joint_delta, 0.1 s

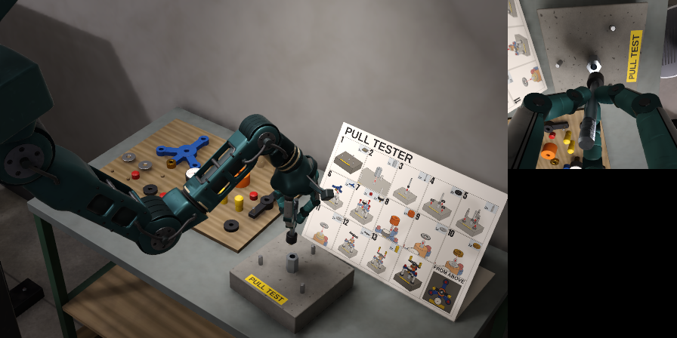R joints 29 32 93 -12 -85 -165, 525 -269 209, 2 -1 -100, -68 73 -2, 5, tips 0 -10 152, 10 6 152, -10 6 151. Torso joints 832. Base. Camera -562 -813 1271, 68 40 -61, 50 -87 -1

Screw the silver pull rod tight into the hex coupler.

R503458522505557513511t501522486i475480478m524485481 B500500500
